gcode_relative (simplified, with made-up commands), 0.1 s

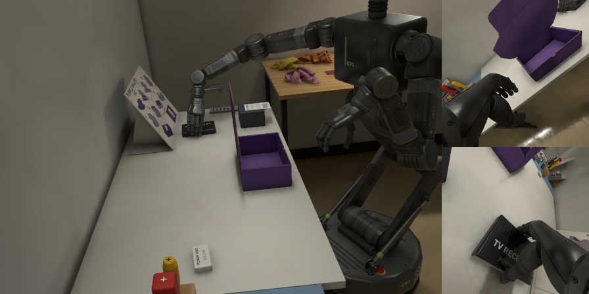R 548 -474 814, 19 -8 -98, 39 92 0, 96, tips 14 -14 122, 21 107 124, 4 100 126, -13 102 122, -28 101 104. L 395 240 974, 4 -3 -100, -87 50 -5, 50, tips 14 -14 124, 21 -79 125, 4 -79 125, -13 -80 121, -27 -82 110. Base. Camera 1146 1067 1546, -37 -81 -45, -89 46 -10

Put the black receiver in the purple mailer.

T1 G91 G1 X-0.6 Y0.6 Z11.7 A0.0 B0.0 C0.0 S87.1
T2 G91 G1 X0.6 Y-0.4 Z-0.1 A0.0 B0.0 C0.0 S50.5
